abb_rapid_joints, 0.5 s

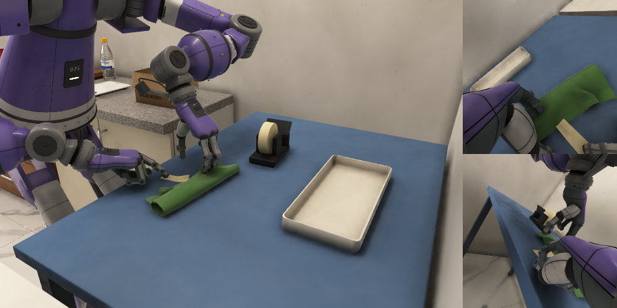R joints 10 49 -39 133 14 -29 9, 293 -49 -13, 23 27 -93, 59 73 35, 0, tips 33 78 94, 29 110 122, 5 40 64, -10 38 59. L joints 94 37 -99 131 32 -88 94, 376 47 43, -14 1 -99, -99 8 14, 62, tips 15 -8 124, 24 -85 125, 7 -85 125, -10 -40 66. Torso joints 414. Base. Camera 848 -525 396, -49 76 -42, 84 54 0
T_ROB_R: MoveAbsJ [10.5,48.6,-39.1,132.9,14.4,-28.6,8.6], vmax, fine, tool0;
T_ROB_R: g_MoveTo 0.0;
T_ROB_R: Set_thumb [33.2,78.1,94.0];
T_ROB_R: Set_index [28.6,109.6,121.9];
T_ROB_R: Set_middle [5.2,39.8,63.9];
T_ROB_R: Set_ring [-9.7,37.9,58.5];
T_ROB_L: MoveAbsJ [94.4,36.6,-99.3,131.5,31.6,-87.5,94.5], vmax, fine, tool0;
T_ROB_L: g_MoveTo 62.0;
T_ROB_L: Set_thumb [15.1,-8.3,124.4];
T_ROB_L: Set_index [24.0,-85.5,125.3];
T_ROB_L: Set_middle [6.5,-85.1,125.0];
T_ROB_L: Set_ring [-10.0,-40.4,65.9];
Set_torso [414.0];
Set_base [0.0,0.0,0.0];

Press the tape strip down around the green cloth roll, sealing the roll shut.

T_ROB_R: MoveAbsJ [10.7,48.3,-39.1,132.7,14.4,-29.6,8.7], vmax, fine, tool0;
T_ROB_R: Set_thumb [33.6,77.5,94.8];
T_ROB_R: Set_index [26.7,105.6,122.9];
T_ROB_R: Set_middle [5.2,39.8,63.8];
T_ROB_R: Set_ring [-9.6,37.9,58.4];
T_ROB_L: MoveAbsJ [92.4,34.7,-98.6,132.8,30.9,-92.9,100.2], vmax, fine, tool0;
T_ROB_L: g_MoveTo 62.5;
T_ROB_L: Set_thumb [15.2,-8.3,124.4];
T_ROB_L: Set_index [24.0,-84.4,125.2];
T_ROB_L: Set_middle [5.5,-86.1,126.0];
